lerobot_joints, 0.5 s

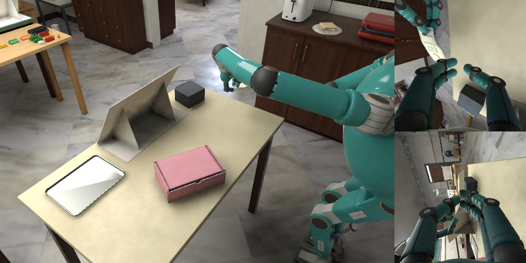R joints 61 21 -54 116 -31 -90 -113, 558 2 164, 98 1 -20, -20 2 -98, 0, tips 0 -8 145, 12 5 146, -12 4 147. L joints 117 55 -95 65 135 -68 -65, 626 110 189, -1 -49 -87, 1 87 -49, 11, tips 0 15 146, 12 -14 147, -12 -13 147. Torso joints 415. Base. Camera 41 1126 897, 47 -60 -64, -79 -62 1
{"right_j1.pos": 61.1, "right_j2.pos": 20.7, "right_j3.pos": -54.1, "right_j4.pos": 116.1, "right_j5.pos": -30.7, "right_j6.pos": -90.3, "right_j7.pos": -113.0, "right_grip.pos": 0, "right_thumb_x.pos": 0.0, "right_thumb_y.pos": -8.1, "right_thumb_z.pos": 145.2, "right_index_x.pos": 11.5, "right_index_y.pos": 5.3, "right_index_z.pos": 146.3, "right_middle_x.pos": -11.5, "right_middle_y.pos": 4.0, "right_middle_z.pos": 146.7, "left_j1.pos": 117.0, "left_j2.pos": 54.9, "left_j3.pos": -94.6, "left_j4.pos": 65.3, "left_j5.pos": 134.9, "left_j6.pos": -67.6, "left_j7.pos": -64.8, "left_grip.pos": 9, "left_thumb_x.pos": 0.0, "left_thumb_y.pos": 15.0, "left_thumb_z.pos": 145.7, "left_index_x.pos": 11.5, "left_index_y.pos": -13.6, "left_index_z.pos": 146.7, "left_middle_x.pos": -11.5, "left_middle_y.pos": -13.4, "left_middle_z.pos": 146.5, "t1.pos": 415.1, "forward.pos": 0.0, "left.pos": 0.0, "turn_left.pos": 0.0}

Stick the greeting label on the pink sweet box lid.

{"right_j1.pos": 61.2, "right_j2.pos": 20.7, "right_j3.pos": -54.2, "right_j4.pos": 116.0, "right_j5.pos": -30.7, "right_j6.pos": -90.3, "right_j7.pos": -113.0, "right_grip.pos": 0, "right_thumb_x.pos": 0.0, "right_thumb_y.pos": -0.4, "right_thumb_z.pos": 141.6, "right_index_x.pos": 11.5, "right_index_y.pos": 0.4, "right_index_z.pos": 143.9, "right_middle_x.pos": -11.5, "right_middle_y.pos": -3.3, "right_middle_z.pos": 143.6, "left_j1.pos": 117.0, "left_j2.pos": 54.9, "left_j3.pos": -94.6, "left_j4.pos": 65.3, "left_j5.pos": 134.9, "left_j6.pos": -67.6, "left_j7.pos": -64.8, "left_grip.pos": 9, "left_thumb_x.pos": 0.0, "left_thumb_y.pos": 15.2, "left_thumb_z.pos": 145.8, "left_index_x.pos": 11.5, "left_index_y.pos": -13.7, "left_index_z.pos": 146.9, "left_middle_x.pos": -11.5, "left_middle_y.pos": -13.3, "left_middle_z.pos": 146.8, "t1.pos": 415.1, "forward.pos": -12.5, "left.pos": 59.6, "turn_left.pos": -2.0}
